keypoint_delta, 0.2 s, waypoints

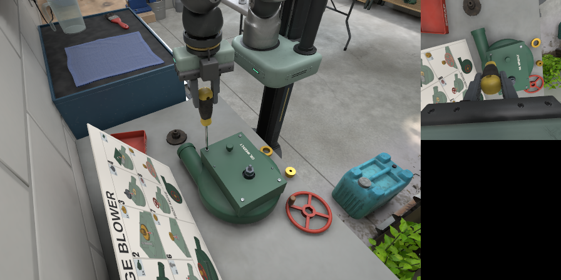R -17 338 430, 0 100 0, 95 0 31, 32. Camera 629, -1 74 67, 100 2 0

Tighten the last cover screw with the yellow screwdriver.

R500498500530500510469500490
